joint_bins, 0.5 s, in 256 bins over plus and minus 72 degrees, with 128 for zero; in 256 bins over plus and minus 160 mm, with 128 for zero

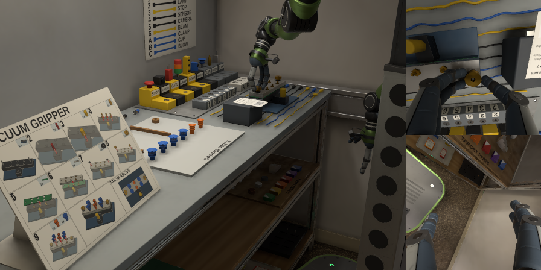R joints 14 -34 74 14 -48 16, 147 -237 720, 44 -24 -87, 64 -60 49, 126, tips 0 -75 146, 12 74 147, -12 74 147. L joints -39 31 51 -31 -109 -51, 518 -59 958, 1 0 -100, -5 100 0, 26, tips 0 22 146, 12 -20 146, -12 -20 146. Torso joints 823. Base. Camera -614 1408 1440, 65 -67 -35, -71 -70 1

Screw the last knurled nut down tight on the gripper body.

127 128 128 128 128 129 255 128 128 128 128 128 128 128 128 128 125 105 163 115 178 43 42 128 127 128 128 130 128 128 131 128 128 128 128 128
